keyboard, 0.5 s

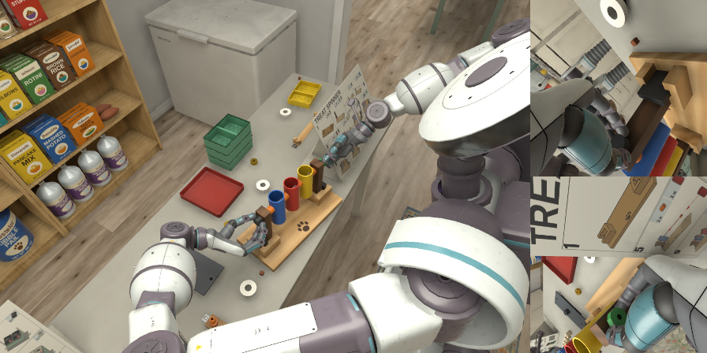R 155 922 847, -69 1 -72, -24 94 24, 11, tips 22 36 153, 23 82 155, 9 54 89. L -82 924 600, 69 0 72, -63 -49 60, 18, tips 22 -36 153, 34 -74 154, 9 -76 154. Base. Camera 1907, -4 76 65, 100 6 0

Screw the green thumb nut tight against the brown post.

R> x2 thumb -21 6 0 index 19 -5 0 L> x15
